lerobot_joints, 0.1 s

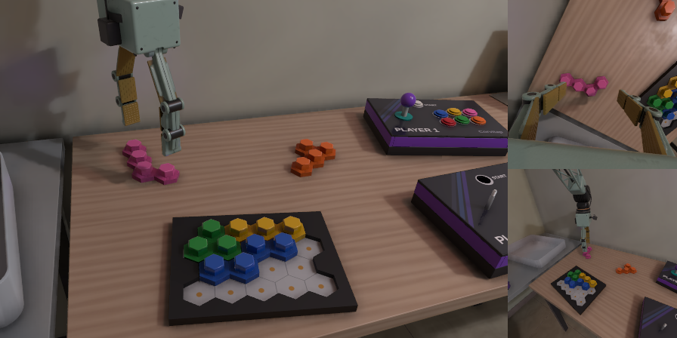R joints -15 65 59 0 57 82, 1011 260 95, -2 -1 -100, -92 -39 2, 131. Torso joints 178. Base. Camera 308 323 491, 77 -30 -57, -32 -94 6
{"j1.pos": -14.9, "j2.pos": 65.1, "j3.pos": 59.0, "j4.pos": -0.1, "j5.pos": 57.3, "j6.pos": 82.1, "grip.pos": 74, "t1.pos": 178.3, "forward.pos": 0.0, "left.pos": 0.0, "turn_left.pos": 0.0}

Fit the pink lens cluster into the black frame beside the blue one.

{"j1.pos": -15.5, "j2.pos": 68.5, "j3.pos": 52.3, "j4.pos": -0.1, "j5.pos": 59.2, "j6.pos": 92.6, "grip.pos": 74, "t1.pos": 178.2, "forward.pos": 0.0, "left.pos": 0.0, "turn_left.pos": 0.0}
